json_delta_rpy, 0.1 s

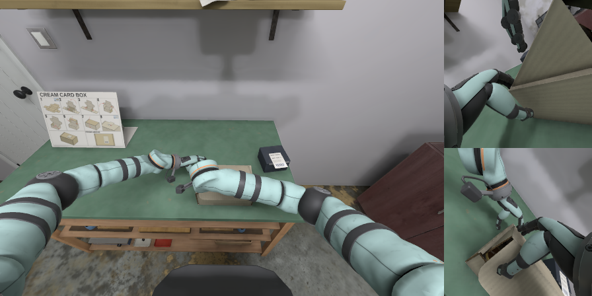R 437 76 967, 7 1 -100, 98 16 7, 81, tips 14 -7 102, 18 87 105, 3 88 105. L 534 104 890, 3 -42 -91, -58 73 -36, 49, tips 12 -9 105, 17 -71 106, 4 -70 105. Base. Head 1 44. Camera 92 2 1487, 70 1 -72, 1 -100 0

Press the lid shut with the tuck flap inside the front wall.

{"right": {"position": {"x": 2.6, "y": 0.1, "z": -1.3}, "rotation": {"roll": 0.2, "pitch": -0.3, "yaw": -0.4}, "grip": 0.99}, "left": {"position": {"x": -0.5, "y": 0.0, "z": 0.1}}}
